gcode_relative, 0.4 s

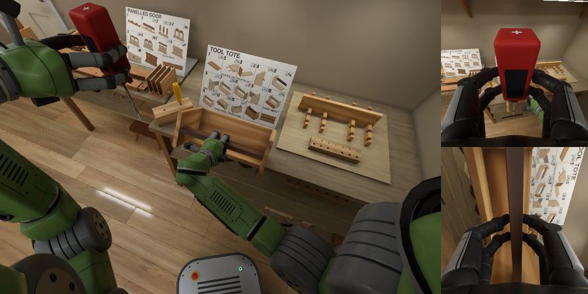R 525 -71 954, 73 -41 -55, 47 -28 84, 9, tips 18 -12 145, 18 12 146, -18 12 146, -18 -12 145. L 462 144 1351, 72 -61 -33, -64 -77 0, 35, tips 19 25 146, 18 -25 145, -18 -25 144, -18 26 146. Base. Camera 100 -8 1563, 55 -8 -83, -13 -99 0

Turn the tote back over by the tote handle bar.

T1 G91 G1 X-0.8 Y-0.1 Z-37.9 A-9.7 B-16.6 C1.6 S0.0
T1 M100 (thumb) 0.0 -0.5 1.0
T1 M100 (middle) 0.0 0.9 0.6
T1 M100 (ring) 0.0 0.3 -0.5
T2 G91 G1 X-2.7 Y0.5 Z-58.4 A0.0 B0.0 C0.0 S19.7
